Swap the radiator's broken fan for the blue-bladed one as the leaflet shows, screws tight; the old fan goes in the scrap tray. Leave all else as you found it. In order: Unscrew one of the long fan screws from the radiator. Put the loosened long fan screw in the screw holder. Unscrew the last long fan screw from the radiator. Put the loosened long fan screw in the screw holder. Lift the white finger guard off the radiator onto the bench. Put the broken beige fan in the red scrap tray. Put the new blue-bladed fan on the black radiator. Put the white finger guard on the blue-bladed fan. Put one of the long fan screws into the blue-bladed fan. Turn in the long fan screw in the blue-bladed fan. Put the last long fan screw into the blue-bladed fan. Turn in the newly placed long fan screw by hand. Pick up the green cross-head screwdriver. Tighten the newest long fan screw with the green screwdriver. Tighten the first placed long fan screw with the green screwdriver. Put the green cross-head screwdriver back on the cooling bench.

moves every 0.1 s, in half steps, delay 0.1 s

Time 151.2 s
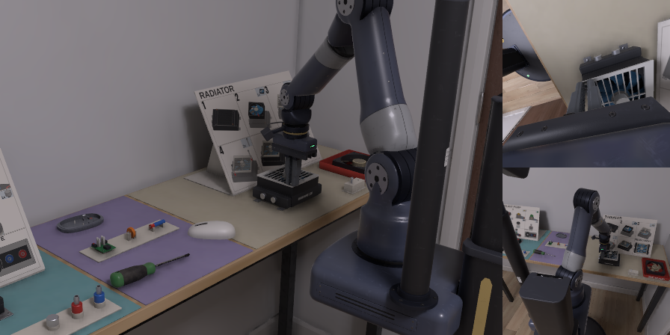C520 R531654650500600500434500575008e560533602

R498498499500618500500
R498498499500618500500
R498498499500620500500
R498498499500620500500
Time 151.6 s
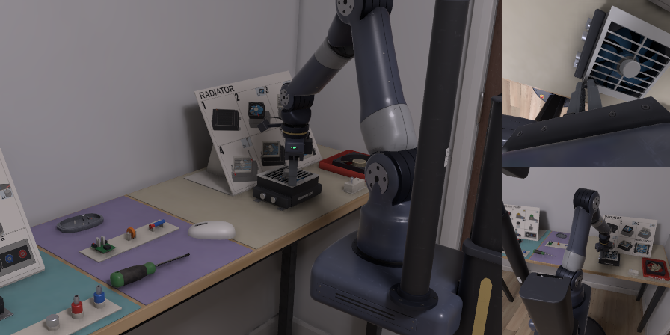C520 R531654650500600500517500599008e560533602

R498498499500620500500
R498498499500618500500
R498498499500618500500
R498498499500620500500
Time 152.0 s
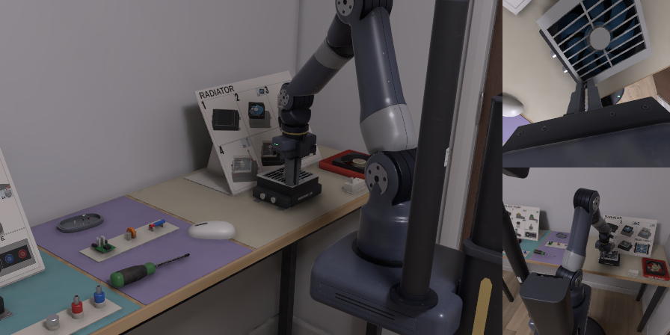C520 R531654650500600500587500549008e560533602

R500498500500620500500
R500498500500620500500
R500498500500620500500
R500498500500620500500
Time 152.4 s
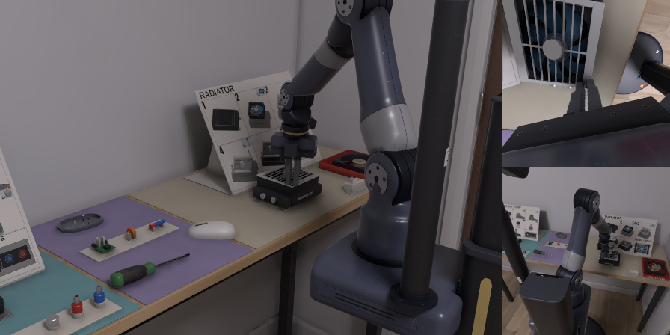C520 R531654650500600499593500462008e560533602

R500498500501620498500
R500498500501618498500
R500498500500618500500
R500498500502618501500
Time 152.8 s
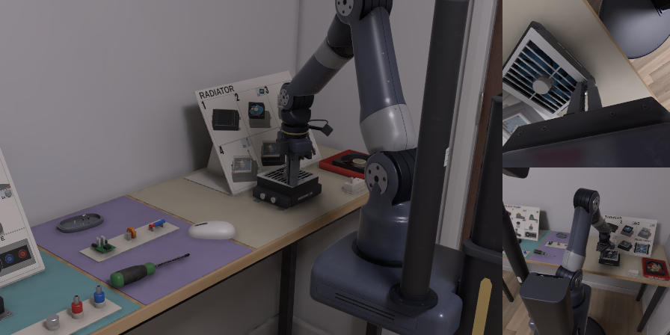C520 R531654650500600499529499404008e560533602

R500498500501620498500
R500498500501620498500
R500498500500612500510
R500498500500570500508
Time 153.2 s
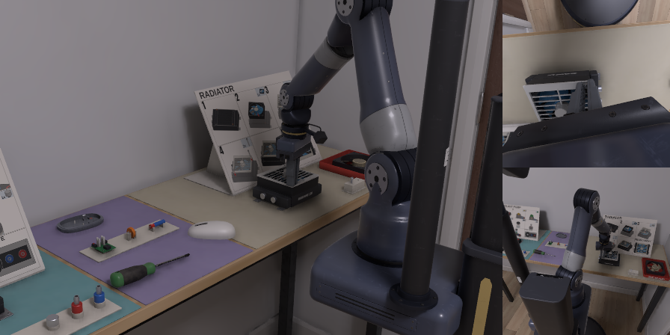C520 R531654650500600500444500417008e560533602

R500498500500526500500
hold
R501500498500492500500
R501500498500450500500
